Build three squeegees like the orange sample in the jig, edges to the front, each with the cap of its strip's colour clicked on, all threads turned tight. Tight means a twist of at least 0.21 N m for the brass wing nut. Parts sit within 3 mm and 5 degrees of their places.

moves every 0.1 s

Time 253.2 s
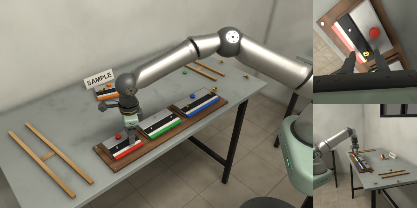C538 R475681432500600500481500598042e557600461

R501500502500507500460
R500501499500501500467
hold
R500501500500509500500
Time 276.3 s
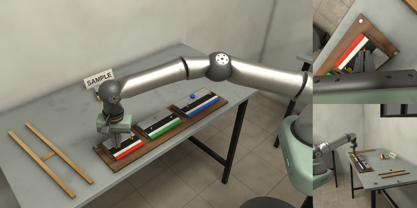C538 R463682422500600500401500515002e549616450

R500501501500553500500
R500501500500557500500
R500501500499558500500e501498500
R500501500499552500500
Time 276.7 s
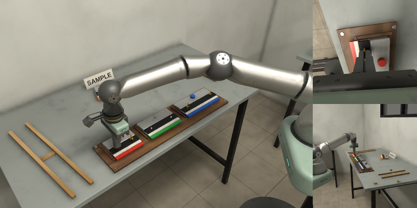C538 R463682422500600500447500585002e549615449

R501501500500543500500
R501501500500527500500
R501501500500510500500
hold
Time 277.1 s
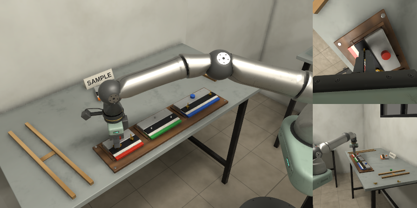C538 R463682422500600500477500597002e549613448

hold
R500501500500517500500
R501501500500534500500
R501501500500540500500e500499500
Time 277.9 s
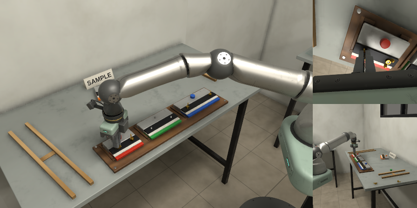C538 R463682422500600500538500593002e549612447

hold
hold
R500501500500516500500
R500501500500529500500
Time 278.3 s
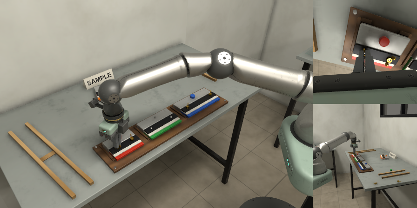C538 R463682422500600500552500585002e549612447

R500501500500521500500
hold
hold
R501501500500501500534
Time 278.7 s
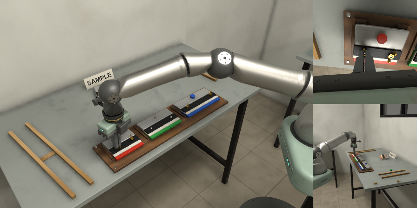C538 R463682422500600500562500579007e549611447

R501500500
R500499500500501500500
hold
R500498500
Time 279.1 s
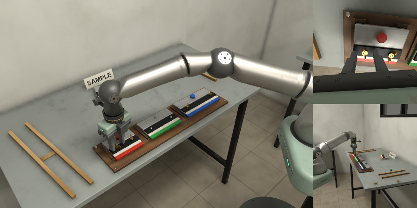C538 R463682422500600500562500578036e550611447

R500492500
R502485502500499499512
R511479509499497498500
R522478518498495498500e513476531
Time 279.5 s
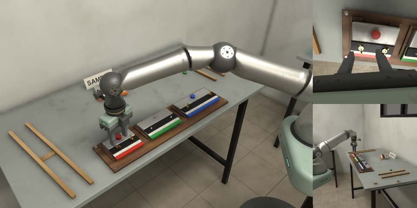C538 R466674425501600499560500580048e551607449

R535486529497492496500e521475546
R544496536496489494500e526477551
R548501540496488493500e529481549
R550502541496488493500e531484546
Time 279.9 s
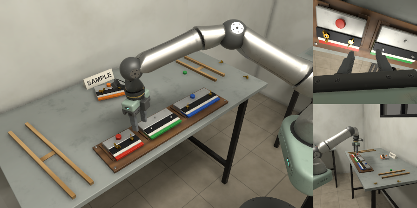C538 R486672441510599495546500589048e562597470

R550503541497488493500e532487542
R550503542497488493500e532489537
R550503542497488492500e532491533
R549502542498488492500e531492530
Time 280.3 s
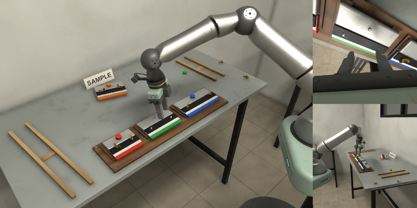C538 R508673459521598494530500596048e577591487

R549502541498488492500e531493527
R550502542498488492500e532493524
R549502542499488492500e532493521
R549502542499488492500e532494519
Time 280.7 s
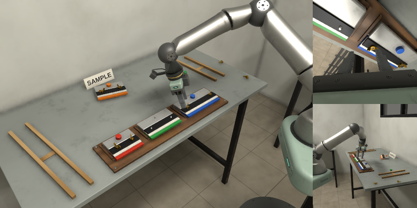C538 R527674475531595496514500599048e591588498

R549502542500488492500e532494517
R549502543500488492500e532494515
R548502543500488493500e532493512
R549502543501488492500e532493510
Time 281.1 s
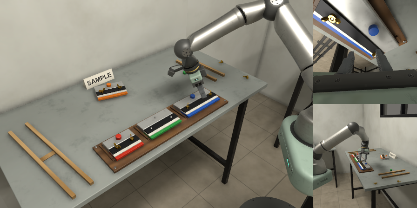C538 R552675497543590503493500600048e606585505

R549501543501488492500e531493508
R548501543501488493500e530492506
R548501543502488493500e530493505
R548501543502488492500e529493503
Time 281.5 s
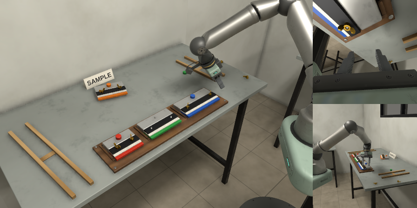C538 R573676516551585514474500597048e620581508

R548501543502488492500e529493501
R548501543503488493500e529493500
R547501543504488494500e528493499
R547501543504488493500e527494498
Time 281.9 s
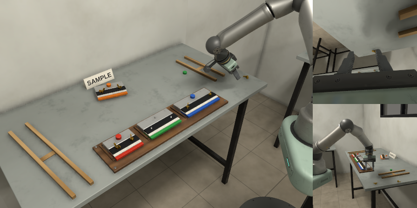C538 R595676535556578527457500590048e634578508

R546501542503489493500e526495498
R544501540503489494500e525495497
R536505534503490496500e520498499
R527509526503493497500e514503502
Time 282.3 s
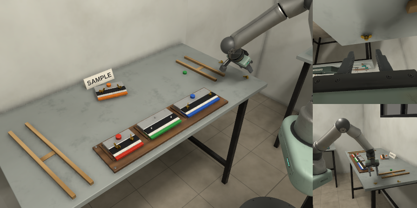C538 R613678551557572539444500583048e644577507

R515511515502496498500
R506511505
R501507501
hold
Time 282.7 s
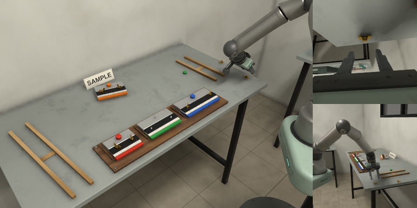C538 R615682554557571541442500581048e646579509

hold
hold
R499505500
R498511500500501500500
R498517501
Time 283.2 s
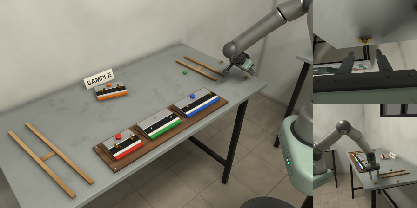C538 R615683554557571541442500581048e645581510

R499520501e496516510
R500517500e498515509
R500512500
hold
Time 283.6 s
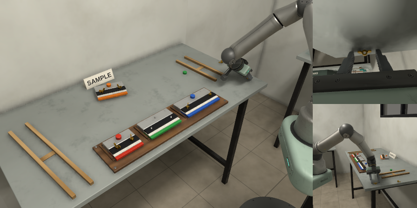C538 R615691554558571541442500582048e644586513

hold
R500500500500501500460
R500500500500501500460
R500500500500500500469
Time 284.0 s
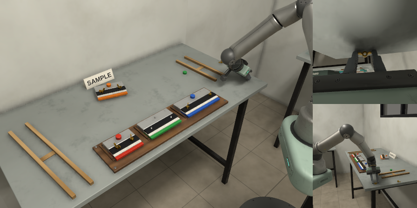C538 R615692554558571540443500582031e643587513

hold
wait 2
R500493500
R499485499
R495473495499499502500e506482488
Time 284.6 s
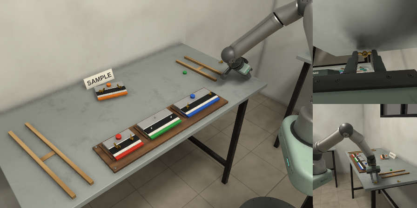C538 R615689554558571540443500582031e644584512

R489465491497499504500e509476483
R477468480494498508500e508476482
R464478470491497512500e507482485
R455489462488496515500e506490492
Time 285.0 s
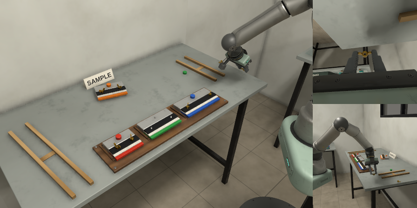C538 R604675546547581536440500580031e647574505

R451497458486495517500e505498498
R449501457485495518500e504504503
R449502456485495518500e503510508
R448501455484495517500e502514511
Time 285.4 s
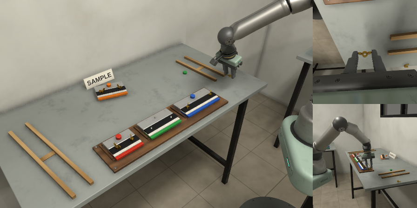C538 R582674527522596520434500575031e649575505

R448500455484496517500e499518513
R448499455484496517500e497521515
R449499455484495517500e494524517
R449499455483495516500e490528518
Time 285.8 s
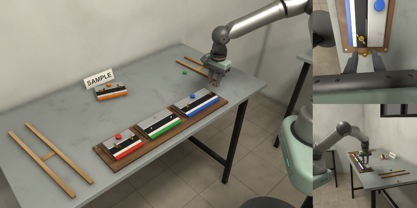C538 R560674507497600497429500570031e647583511

R449498455483495516500e487532518
R448497454483495516500e483535518
R449496454482495515500e479538518
R450497454482496515500e476540516
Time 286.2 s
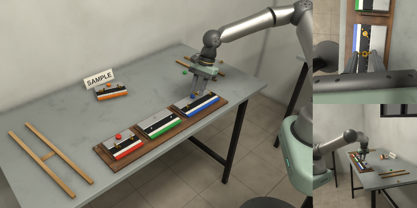C538 R537672487476592471424500564031e639598519

R450497455482496515500e473542513
R455497459484496513500e473543510
R461500465486496511500
R471509474489497508500
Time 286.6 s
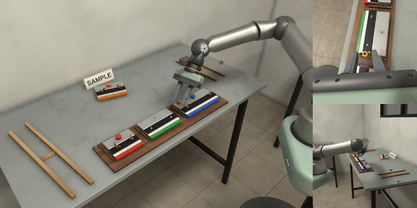C538 R518671469462577448420500559031e627615523

R482518483493499505500
R491519492496500503500
R497514497
R500508499
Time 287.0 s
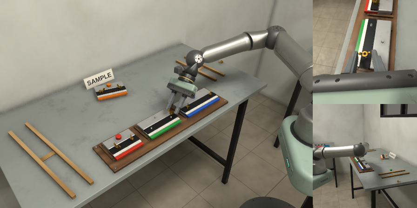C538 R513678465459571443419500559031e623624524

hold
hold
hold
R500503501
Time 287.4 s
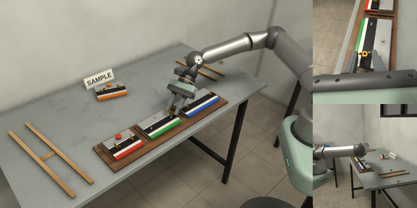C538 R513678465459571443419500559031e623624524

R500506502
R500506501
R500504500
R500504500
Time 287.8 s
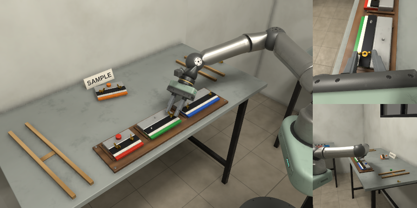C538 R513681465459571443419500559031e623625524

R500504500
hold
hold
R500501500501500500513
R500500500
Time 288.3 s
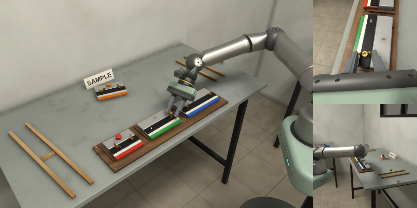C538 R513681465458571443419499559041e623625524

hold
R500499500
R500499499503500497500
R499499498508500493500
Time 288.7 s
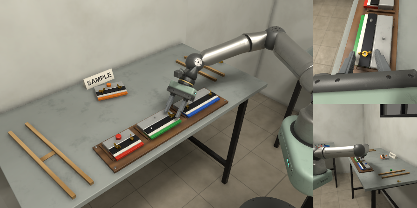C538 R513681465459572444419500559044e622623524

R497499496515500489500e471457485
R496499495522500484500e457444473
R495499494527500481500e447441461
R495499493528500480500
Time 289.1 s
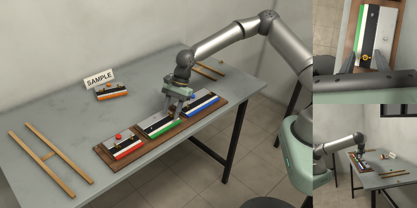C538 R511681463479593470419500558044e604601513

R496498495525500483500
R496498496519500487500
R495499500512500491460
R492500505505500496460
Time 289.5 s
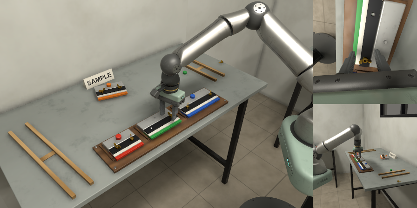C538 R510680461498600497419500558044e587591497

R490500508501500499460
R491501510500500500489
R494501508
hold
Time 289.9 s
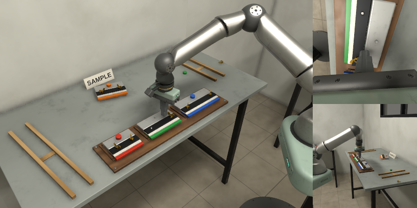C538 R505681465500600500419500558000e585592496

hold
hold
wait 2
R509500511500492500500e511502510
R518499521500485500500e520501517
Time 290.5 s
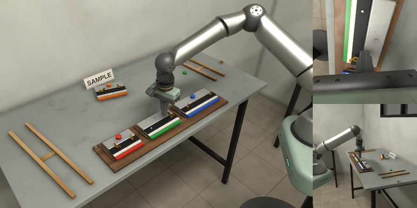C538 R507681467500600500416500554000e587593498

R519500517500488500500e518499513
R515500504500493500500e513497507
R518501493e511493503
R522500488e511490501
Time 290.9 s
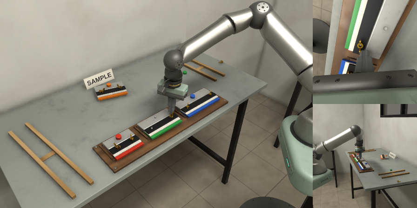C538 R515680470500600500410500543000e594591502

R516500485e506492499
R504500485e497497496
R493500481e488500492
R487500478e482503490
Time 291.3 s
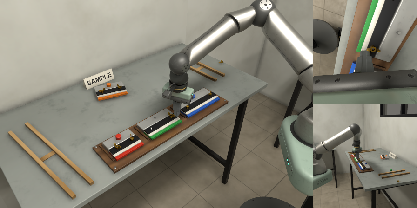C538 R518680463500600500410500544000e593589500

R485500483e483505491
R484500495e488506494
R481500506e489509497
R478500512e490510499
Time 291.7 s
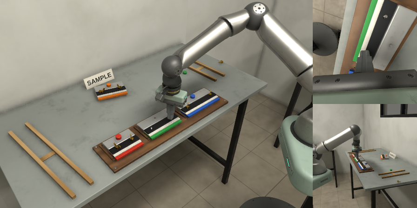C538 R510680460500600500410501544000e587592497

R485501516e495508501
R495501516e502504504
R506500519e510500508
R512500522e517497511
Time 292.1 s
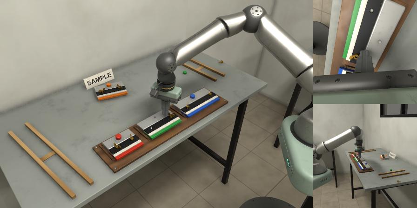C538 R508681467500600499410501543000e588594499

R515500516e516495509
R516500504e513494506
R519500494e512491503
R522500488e511490501
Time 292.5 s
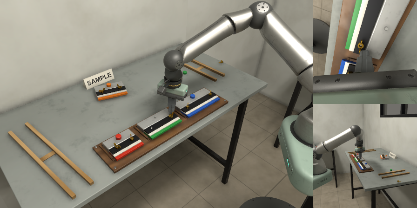C538 R515681470500600500410500544000e594591502

R516500485e505492498
R505500484e498496496
R493500480e488501492
R487500478e482503490
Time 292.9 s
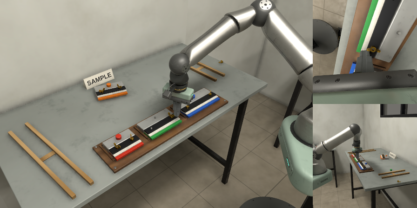C538 R518681463500600500410500544000e593589500

R485500483e483505491
R484500495e488506495
R481500507e489509497
R478500513e491510499
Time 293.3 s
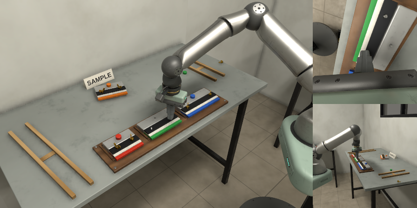C538 R511681460500600500410501544000e587592497

R484500515e495508501
R495500515e502504504
R506500519e511499508
R513500523e517497511
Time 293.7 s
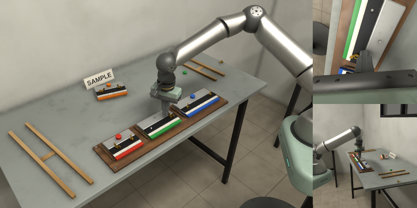C538 R508681467500600499410501543000e588594499

R515500517
R515500504
R519501493
R522501488
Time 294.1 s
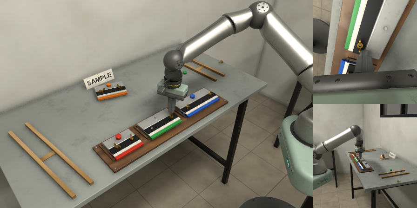C538 R515681470500600500410500544000e594591502

R516500485
R505500484
R494500481e489502494
R487500478e483506492
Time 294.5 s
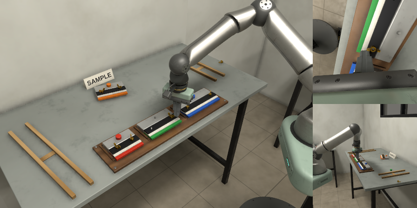C538 R518681464500600500410500544000e593589500

R484500483
R484500495
R481500506
R478500512
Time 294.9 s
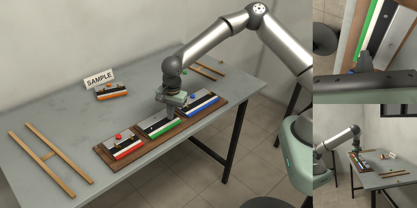C538 R511681460501600500410501544000e587592497

R484501515
R496500516
R507500520e511501510
R513500523e517499513
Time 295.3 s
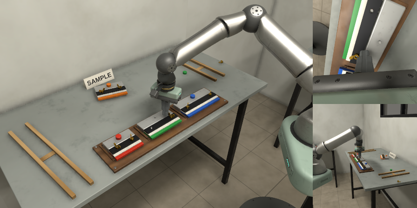C538 R508681467500600500410500543000e588593499

R515500516e516496510
R515500503e513494505
R519500493e512492503
R522500488e511490501
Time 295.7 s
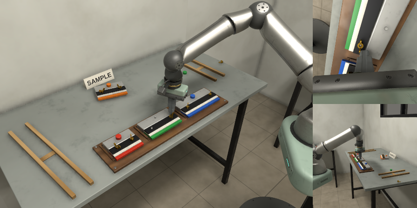C538 R515681470500600500410500544000e594591502

R516500486e505492499
R505500484e497497496
R493500480e488501492
R487500478e483503490
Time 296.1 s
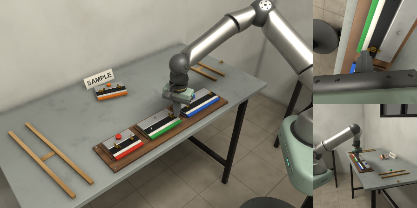C538 R518681463500600500410500544000e593589500

R484500483
R486501494
R492501499
R497500500
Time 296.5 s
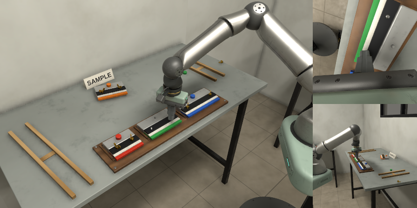C538 R512681459500600500410500544000e588591497

hold
hold
R500500500500500500540
R500500500500500500540
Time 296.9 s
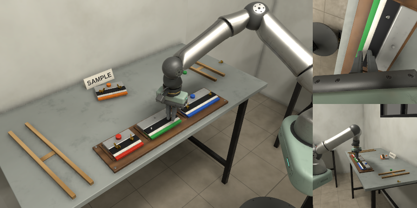C538 R512681459500600500410500544024e588591497

R499500500500500501533
hold
R499500503500512500500
R497500509500533500500e499494495
